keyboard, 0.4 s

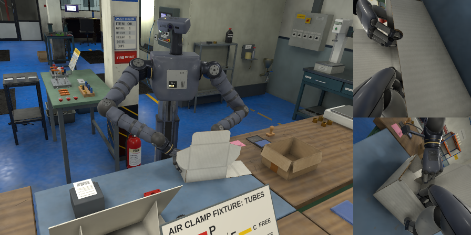R 87 812 1150, 23 95 -22, 94 -16 32, 26, tips 16 32 122, 21 73 125, 4 72 124, -12 69 122, -28 71 109. L 277 812 1179, 47 69 -55, 76 0 65, 0, tips 16 -38 103, 19 -53 108, 7 -45 62, -10 -43 56, -22 -41 51. Base. Camera 851, 3 41 91, 100 -6 0

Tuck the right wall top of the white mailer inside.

R> d1 r2 w1 x18 thumb 1 5 -1 index 0 -3 0 middle 0 -2 0 ring 0 -2 0 little 0 -2 0 L> a5 r8
